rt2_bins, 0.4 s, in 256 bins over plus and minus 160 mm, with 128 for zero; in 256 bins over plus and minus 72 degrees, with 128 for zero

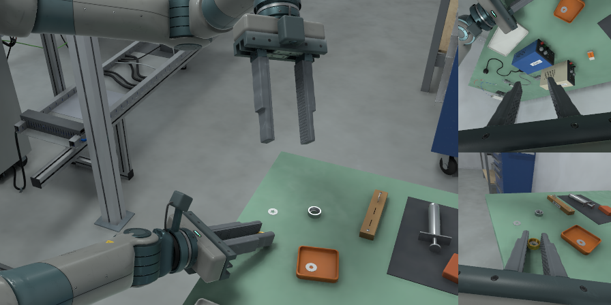R 583 387 19, 30 88 -36, 95 -32 0, 24. L 645 345 278, 45 -57 -69, 60 76 -24, 52. Camera 931 -216 691, -46 67 -58, 83 56 -1

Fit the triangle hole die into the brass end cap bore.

0 128 128 128 128 128 128 185 128 128 128 128 128 128 152
